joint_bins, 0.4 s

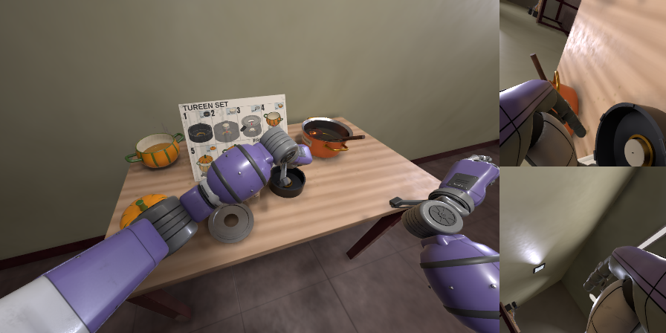R joints 29 39 -1 105 -59 -65 56, 513 -538 201, 29 -90 -33, 52 -14 84, 55, tips 15 0 124, 15 95 125, 6 44 74, -10 40 66. L joints 78 3 -52 82 25 -65 -25, 619 -98 111, 52 18 -83, -34 94 -1, 22, tips 15 -21 124, 16 -72 125, 6 -44 73, -10 -40 65. Torso joints 420. Base. Head 5 43. Camera 173 7 507, 73 7 -68, 9 -100 0

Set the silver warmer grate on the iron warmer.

124 113 108 161 131 104 81 117 128 132 129 128 125 128 128 128 128 128 128 127 131 141 145 130 160 117 120 65 128 130 128 128 127 128 128 128 129 128 128 128 128 128 128 128 128 128
